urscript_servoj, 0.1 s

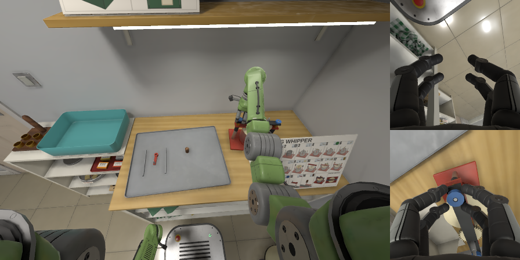R joints 10 33 48 32 60 -148 74, 631 -299 1065, 0 0 -100, 91 -41 0, 21, tips 18 -19 147, 18 18 146, -18 18 146, -18 -18 146. L joints -2 -18 -12 72 146 58 147, 130 255 546, -9 24 -97, -83 51 21, 40, tips 18 28 147, 18 -28 147, -18 -28 147, -18 28 147. Torso joints 778. Base. Camera 109 -6 1620, 64 -4 -77, -7 -100 0
servoj([0.1814, 0.5746, 0.8382, 0.5580, 1.0471, -2.5831, 1.2931]) # right
rq_move(213) # right
set_thumb([0.018, -0.019, 0.147]) # right
set_index([0.018, 0.018, 0.146]) # right
set_middle([-0.018, 0.018, 0.146]) # right
set_ring([-0.018, -0.018, 0.146]) # right
servoj([-0.0336, -0.3089, -0.2162, 1.2551, 2.5568, 1.0040, 2.5655]) # left
rq_move(174) # left
set_thumb([0.018, 0.028, 0.147]) # left
set_index([0.018, -0.028, 0.147]) # left
set_middle([-0.018, -0.028, 0.147]) # left
set_ring([-0.018, 0.028, 0.147]) # left
set_torso([0.778])
set_base([0.000, 0.000, 0.0000])

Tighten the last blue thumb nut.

servoj([0.1796, 0.5864, 0.8066, 0.5829, 1.0664, -2.6071, 0.7836]) # right
rq_move(214) # right
set_thumb([0.018, -0.018, 0.146]) # right
servoj([-0.0335, -0.3050, -0.2177, 1.2481, 2.5570, 0.9991, 2.5687]) # left
rq_move(175) # left
set_torso([0.779])
set_base([0.000, 0.000, 0.0001])
